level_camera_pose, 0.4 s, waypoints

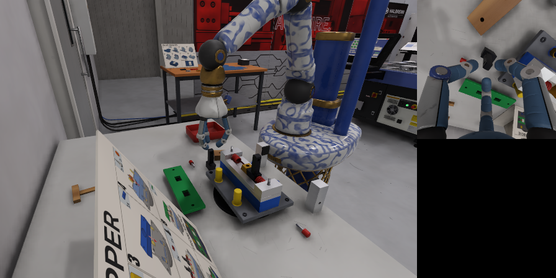R 11 303 602, 0 100 0, 42 0 -91, 31, tips 0 -24 147, 21 12 146, -20 11 147. Base. Camera 394, 1 44 90, 100 -2 0
R503576400500600500542500409031t500500500i500500500m500500500 B500500500

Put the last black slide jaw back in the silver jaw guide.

R503585400500600500542501409031
